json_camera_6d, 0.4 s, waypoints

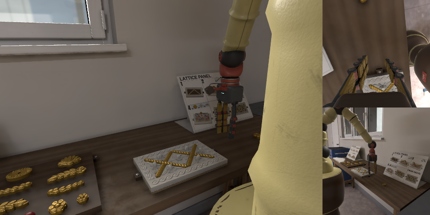R 252 90 675, 3 96 28, 27 26 -93, 48. Base. Camera 1160, -5 -96 -27
{"arm": {"position": [0.252, 0.090, 0.675], "rotation": [0.963, -0.105, 0.249, 0.268, 0.257, -0.928], "gripper": 0.048}, "base": [0.000, 0.000, 0.000]}

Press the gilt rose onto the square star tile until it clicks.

{"arm": {"position": [0.402, 0.068, 0.743], "rotation": [0.981, -0.100, 0.166, 0.187, 0.263, -0.946], "gripper": 0.048}, "base": [0.000, 0.000, 0.000]}
